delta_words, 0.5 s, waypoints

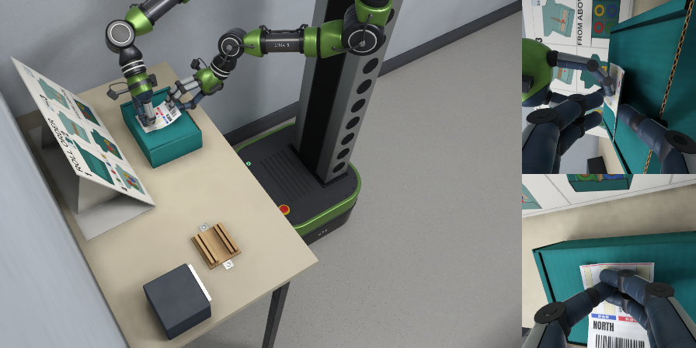R -250 1067 914, 11 98 -19, -51 22 83, 0, tips 0 -2 142, 12 -1 144, -12 1 143. L -183 1046 962, -80 31 -51, 26 95 17, 15, tips 0 17 146, 12 -14 147, -12 -14 147. Base. Camera 1152, 5 82 57, 100 -6 0

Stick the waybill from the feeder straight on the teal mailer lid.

R right 1 down 12 away 4 tipaway 1 open 1t500520488i500487493m500487494 L left 3 down 1 near 1 tipaway 0 close 1t500499500i500500500m500501500 B500500500
